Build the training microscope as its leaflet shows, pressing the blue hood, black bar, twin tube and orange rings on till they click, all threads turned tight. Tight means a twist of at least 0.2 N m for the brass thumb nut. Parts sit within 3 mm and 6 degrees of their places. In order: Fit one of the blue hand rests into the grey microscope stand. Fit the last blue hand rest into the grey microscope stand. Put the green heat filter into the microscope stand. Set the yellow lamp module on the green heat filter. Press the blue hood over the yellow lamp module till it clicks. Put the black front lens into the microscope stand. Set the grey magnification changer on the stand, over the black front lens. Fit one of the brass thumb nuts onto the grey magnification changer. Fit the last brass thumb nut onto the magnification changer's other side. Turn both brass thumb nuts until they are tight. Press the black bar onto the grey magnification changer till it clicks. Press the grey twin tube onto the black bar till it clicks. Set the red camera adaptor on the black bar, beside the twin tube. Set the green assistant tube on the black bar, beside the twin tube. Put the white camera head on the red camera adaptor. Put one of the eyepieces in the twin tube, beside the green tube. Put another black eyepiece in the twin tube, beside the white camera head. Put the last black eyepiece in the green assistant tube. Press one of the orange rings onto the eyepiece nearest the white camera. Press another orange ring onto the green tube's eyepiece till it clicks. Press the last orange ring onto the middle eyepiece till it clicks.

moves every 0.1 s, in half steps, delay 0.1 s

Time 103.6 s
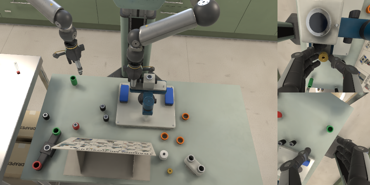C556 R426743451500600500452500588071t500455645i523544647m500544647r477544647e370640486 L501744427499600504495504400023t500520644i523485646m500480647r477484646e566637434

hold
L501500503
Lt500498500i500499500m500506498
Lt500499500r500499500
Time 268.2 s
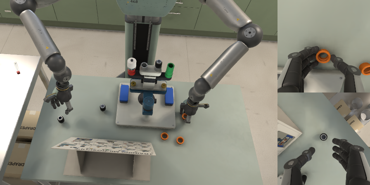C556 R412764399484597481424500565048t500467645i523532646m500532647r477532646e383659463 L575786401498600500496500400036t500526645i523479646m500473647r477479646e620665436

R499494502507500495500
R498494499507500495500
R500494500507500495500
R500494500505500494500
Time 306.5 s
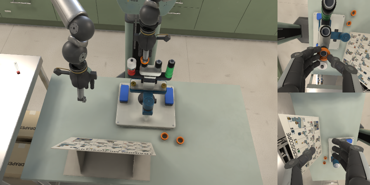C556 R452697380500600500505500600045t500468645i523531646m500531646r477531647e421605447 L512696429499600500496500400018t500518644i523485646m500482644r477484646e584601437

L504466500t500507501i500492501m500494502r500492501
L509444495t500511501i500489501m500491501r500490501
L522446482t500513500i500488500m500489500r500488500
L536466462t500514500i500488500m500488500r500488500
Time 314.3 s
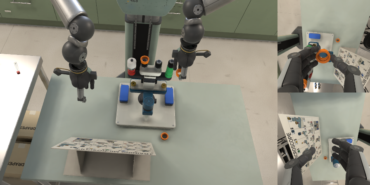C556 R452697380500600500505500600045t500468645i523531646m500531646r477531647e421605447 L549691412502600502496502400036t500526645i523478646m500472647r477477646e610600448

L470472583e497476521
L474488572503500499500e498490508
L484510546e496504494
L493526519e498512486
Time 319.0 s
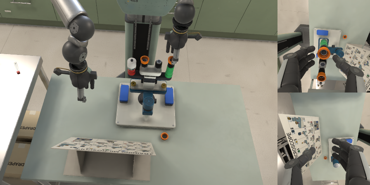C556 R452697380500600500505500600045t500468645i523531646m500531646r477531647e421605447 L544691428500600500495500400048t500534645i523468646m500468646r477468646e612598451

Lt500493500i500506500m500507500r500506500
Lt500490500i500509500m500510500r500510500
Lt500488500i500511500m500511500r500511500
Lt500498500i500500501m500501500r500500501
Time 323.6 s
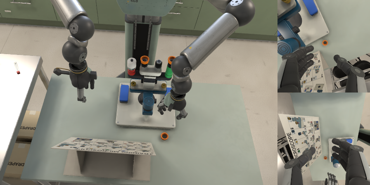C556 R452697380500600500505500600045t500468645i523531646m500531646r477531647e421605447 L544736376500600501586500449055t500537645i523464647m500464646r477464647e591634424

L500588487498466499500
L500590491498466499500e473568487
L501588494497466501500e478566491
L500588496497466501500e476568495
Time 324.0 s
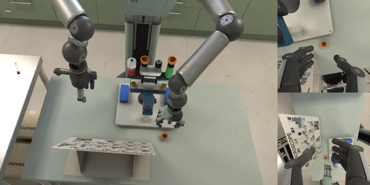C556 R452697380500600500505500600045t500468645i523531646m500531646r477531647e421605447 L544757373500600501596500474055t500537645i523464647m500464646r477464647e586649421

L501584498500470500500e470570497
L502576501500476500500
L502550501497486501500
L501522503497494501500
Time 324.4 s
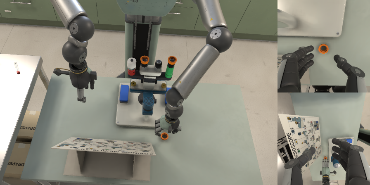C556 R452697380500600500505500600045t500468645i523531646m500531646r477531647e421605447 L544774372500600501600500494055t500537645i523464647m500464646r477464647e582661421

hold
hold
L499498502
hold
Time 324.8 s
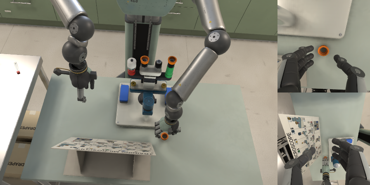C556 R452697380500600500505500600045t500468645i523531646m500531646r477531647e421605447 L544776372500600500600500496055t500537645i523464647m500464646r477464647e582662421

hold
L504522502
L504546502
L504548502
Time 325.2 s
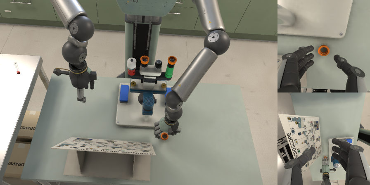C556 R452697380500600500505500600045t500468645i523531646m500531646r477531647e421605447 L544780372500600500600500496055t500537645i523464647m500464646r477464647e580666422

L502536501e483540507
L500518504e494528508
hold
hold
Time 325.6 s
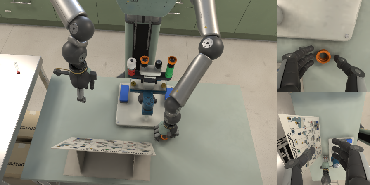C556 R452697379500600500505500600045t500468645i523531646m500531646r477531647e421605447 L544786372499600500600501496055t500537645i523464647m500464646r477464647e579671423

L501498503t500498500i500502500m500501500r500502500
Lt500495500i500505500m500505500r500505500
Lt500491500i500509500m500508500r500508500
Lt500489500i500511500m500511500r500510500
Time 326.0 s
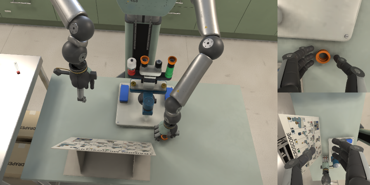C556 R452697380500600500505500600045t500468645i523531646m500531646r477531647e421605447 L544786372500600500600500496050t500535645i523467647m500467646r477467647e579671423

Lt500497500i500501500m500501500r500501500
L501498503t500494499i500503500m500503500r500503500
Li500502499r500502499
Lt500495498m500504499r500504499
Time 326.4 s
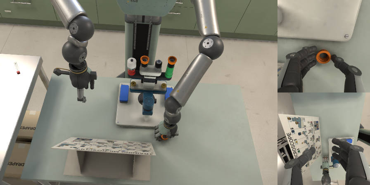C556 R452697380500600500505500600045t500468645i523531646m500531646r477531647e421605447 L544786371500600500600500496038t500528645i523473647m500472647r477473647e579671423

Lt500495499i500503499m500505499
hold
Li500501500
L501494503r500501500
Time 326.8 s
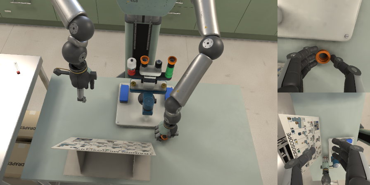C556 R452697380500600500505500600045t500468645i523531646m500531646r477531647e421605447 L544786371500600500600500496037t500526644i523476646m500472647r477476646e579671423

L501470503499506502500m500506499
L501442503499512502500i500501500
L503418504500522500500
L501404507501532498500
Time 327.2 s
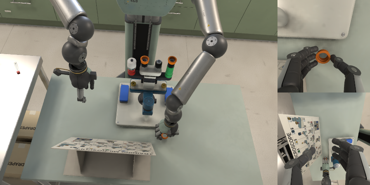C556 R452697380500600500505500600045t500468645i523531646m500531646r477531647e421605447 L544778372499600500599501489037t500526644i523477646m500472647r477477646e584662422

L499400511500534500500
L497400514500534500500e517422502
L497400516503534499500
L495398520503536499500
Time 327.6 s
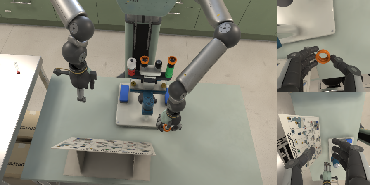C556 R452697380500600500505500600045t500468645i523531646m500531646r477531647e421605447 L544756374499600499593500463037t500526644i523477646m500472647r477477646e590645422

L492400525502536501500
L493402528500536500500
L493404532501534498500
L491404538503534499500
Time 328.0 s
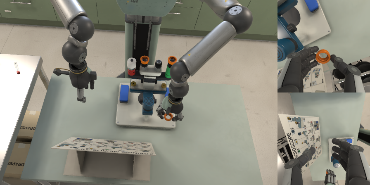C556 R452697380500600500505500600045t500468645i523531646m500531646r477531647e421605447 L542734379499600499579500439037t500526644i523477646m500472647r477477646e594630426

L489408541502534501500e507436521
L487408545500536500500
L487414549501536498500
L484416555503536499500
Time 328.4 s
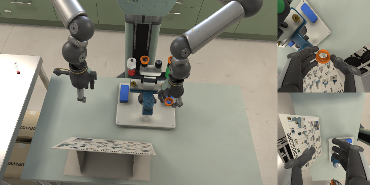C556 R452697380500600500505500600045t500468645i523531646m500531646r477531647e421605447 L540714388500600499560500420037t500526644i523477646m500472647r477477646e597616432

R501498503 L484418561502534501500
L482422565502534501500e504446533
L481428571502536501500e494436539
L478436576502534501500e494442539
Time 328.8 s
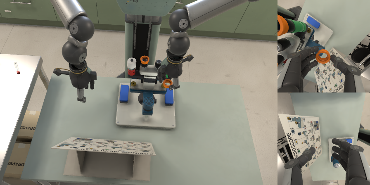C556 R452697380500600500505500600045t500468645i523531646m500531646r477531647e421605447 L536697402499600500537500407037t500526644i523477646m500472647r477477646e599604440

L475444583500534500500e499456535
L476456586500536500500e500470527
L478480583503534499500e499482515
L481506571503528499500e496496500
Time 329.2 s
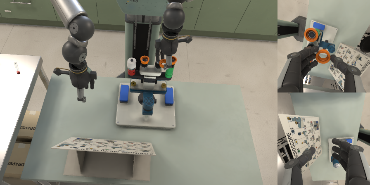C556 R452697380500600500505500600045t500468645i523531646m500531646r477531647e421605447 L531686420500600499510499401037t500526644i523477646m500472647r477477646e600596447

L486532547502520501500e495510488
L494546522502512501500
L499532506502506501500
L501512503
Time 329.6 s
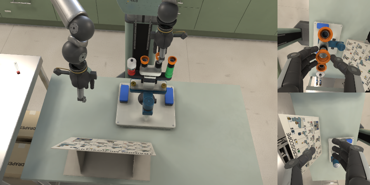C556 R452697380500600500505500600045t500468645i523531646m500531646r477531647e421605447 L529693428500600500496500400037t500526644i523477646m500472647r477477646e598598444

hold
hold
hold
hold
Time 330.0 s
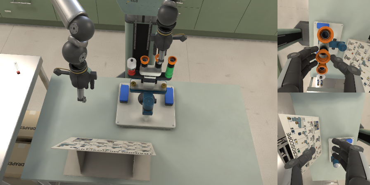C556 R452697380500600500505500600045t500468645i523531646m500531646r477531647e421605447 L529694428500600501496501400037t500526644i523477646m500472647r477477646e599598444

hold
L501500503
L499502502
L500508500503500499500
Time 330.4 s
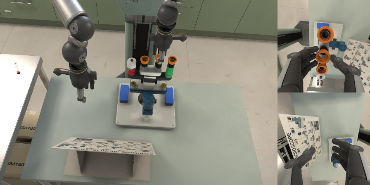C556 R452697380500600500505500600045t500468645i523531646m500531646r477531647e421605447 L529694428500600501496501400037t500526644i523477646m500472647r477477646e599598444

L501510498504500500500
L500510500
L501508503
L501506503
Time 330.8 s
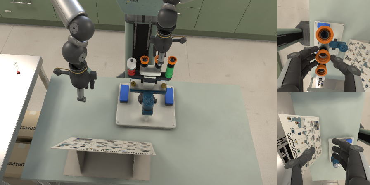C556 R452697380500600500505500600045t500468645i523531646m500531646r477531647e421605447 L529697428500600503496503400037t500526644i523477646m500472647r477477646e598600442

L501504503
L501504503
L501504503
hold
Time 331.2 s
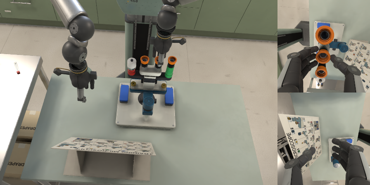C556 R452697380500600500505500600045t500468645i523531646m500531646r477531647e421605447 L529698428500600503496503400037t500526644i523477646m500472647r477477646e598601442

L501502503
hold
hold
hold
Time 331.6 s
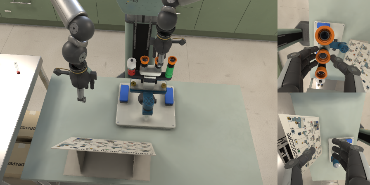C556 R452697380500600500505500600045t500468645i523531646m500531646r477531647e421605447 L529698428500600503496503400038t500527645i523477646m500471647r477477646e598601441

Lt500498500m500504499
Lt500499500m500501500
Lt500501500i500499500m500499500r500499500
Lm500499500
Lt500501500i500498500m500499500r500498500
Lt500502500i500498500m500499500r500498500
Lt500505500i500494500m500495500r500494500
Lt500506500i500493501r500494501
Li500494501m500498500r500495501
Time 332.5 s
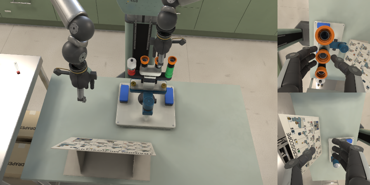C556 R452697380500600500505500600045t500468645i523531646m500531646r477531647e421605447 L529698428500600503496503400046t500531645i523472646m500467647r477471646e598601441

Lr500497500
Li500498500m500501500r500498500
hold
L501494503
L501486503
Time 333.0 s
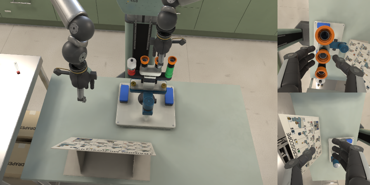C556 R452697380500600500505500600045t500468645i523531646m500531646r477531647e421605447 L529698428500600503496503400049t500533645i523468647m500467647r477468646e598601442

L500480504498500499500
L502478505496500500500
L504482506496500500500
hold
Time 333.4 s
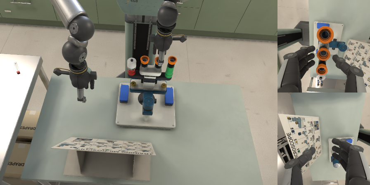C556 R452697380500600500505500600045t500468645i523531646m500531646r477531647e421605447 L529694428500600500496500400049t500533645i523468647m500467647r477468646e599599444

hold
Lt500499500i500502500m500502500r500501500
Lt500495500i500505500m500506500r500505500
Lt500492500i500508500m500509500r500508500
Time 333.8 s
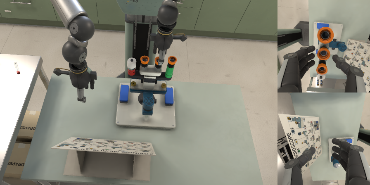C556 R452697380500600500505500600045t500468645i523531646m500531646r477531647e421605447 L529694428500600500496501400046t500532645i523470647m500469647r477469646e599599444

Lt500489500i500510500m500511500r500511500
Lt500489500i500511500m500511500r500511500
Lt500497500i500502500m500502500r500501500
Li500501500m500501500r500501500
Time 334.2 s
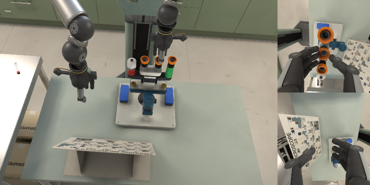C556 R452697380500600500505500600045t500468645i523531646m500531646r477531647e421605447 L529694428500600500496500400025t500522645i523480647m500479647r477479646e599599444

Lt500498500i500502500m500503500r500502500
Lt500499500i500501500m500502500r500501500
Lt500495499i500502499m500503499r500502499
Lt500498500i500502500m500502500r500502500
Lt500499500i500501500m500502500r500501500
Lt500497499i500502500m500503499r500502500
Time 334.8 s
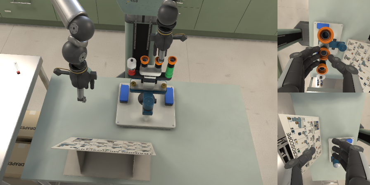C556 R452697380500600500505500600045t500468645i523531646m500531646r477531647e421605447 L529694428500600501496501400018t500519644i523482646m500483647r477482646e599599444

Lt500499500i500501500m500501500r500501500
Lt500498500m500501500
L501504503t500501500m500499500
L501510503t500499500i500501500m500501500
L501514503t500500501i500500501m500499500
L501514503t500501500m500500501
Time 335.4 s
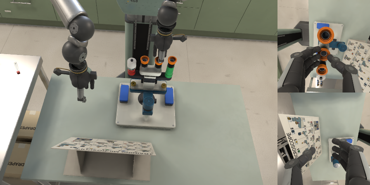C556 R452697380500600500505500600045t500468645i523531646m500531646r477531647e421605447 L529695428500600500496500400016t500519644i523483646m500484646r477483646e599599443

L500518504t500497499i500502499m500500501r500502499
L500522504t500496499
Li500503499m500499501r500502500
Lm500499500
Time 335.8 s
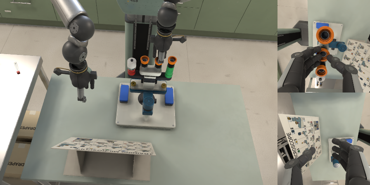C556 R452697380499600500505500600045t500468645i523531646m500531646r477531647e421605447 L529696428500600499497499400011t500516643i523485646m500487645r477484645e599600442

Li500501500
hold
L502518510
L502520510
L502522510
